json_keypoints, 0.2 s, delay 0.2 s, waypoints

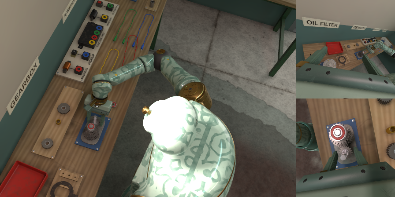R 413 -136 50, -5 35 -93, 99 14 0, 49. L 295 354 372, 73 -49 -47, -44 -87 24, 110. Base. Camera 94 458 1378, 10 -52 -85, -91 -40 14
{"right": {"points": [418.4, -178.9, 162.4, 378.1, -141.4, 50.2, 446.9, -131.3, 50.4]}, "left": {"points": [207.1, 412.8, 429.4, 266.3, 297.1, 387.7, 322.9, 410.0, 357.1]}, "base": [0.0, 0.0, 0.000]}

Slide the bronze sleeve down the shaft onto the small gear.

{"right": {"points": [424.8, -186.8, 212.7, 382.9, -148.8, 101.1, 453.4, -138.6, 100.8]}, "left": {"points": [207.4, 412.6, 429.4, 266.6, 296.9, 387.7, 323.2, 409.8, 357.2]}, "base": [-0.1, -0.2, 0.000]}
